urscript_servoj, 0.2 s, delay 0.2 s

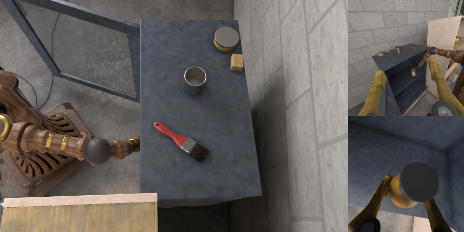R joints 92 52 26 74 -153 -26 -52, 518 -585 123, 51 -40 -76, -62 -79 0, 65. L joints 148 63 60 117 -1 -30 130, 402 109 726, 25 -96 -12, -95 -27 14, 100. Torso joints 305. Camera 262 -775 1492, 27 22 -94, 76 -64 7
servoj([1.6001, 0.9128, 0.4465, 1.2878, -2.6648, -0.4475, -0.9151]) # right
rq_move(89) # right
servoj([2.5893, 1.1077, 1.0409, 2.0492, -0.0093, -0.5223, 2.2741]) # left
rq_move(0) # left
set_torso([0.305])

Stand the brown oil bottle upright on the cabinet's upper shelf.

servoj([1.5961, 0.9181, 0.4524, 1.2919, -2.6768, -0.4499, -0.9092]) # right
rq_move(0) # right
servoj([2.5909, 1.1091, 1.0400, 2.0505, -0.0101, -0.5228, 2.2750]) # left
